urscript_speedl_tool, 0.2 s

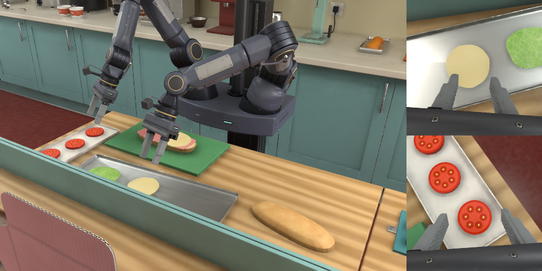R -388 570 1252, -42 87 -25, -51 0 86, 77. L -150 562 949, -34 86 -38, -71 3 70, 45. Base. Camera 642, 0 46 89, 100 -1 0

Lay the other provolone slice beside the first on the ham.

speedl(in_tool([0.000, 0.000, 0.000, 0.00, 0.00, 0.00]), a=5) # right
rq_move(77) # right
speedl(in_tool([0.097, -0.065, 0.080, 0.01, 0.00, 0.01]), a=5) # left
rq_move(150) # left
set_base([0.000, 0.000, 0.00])
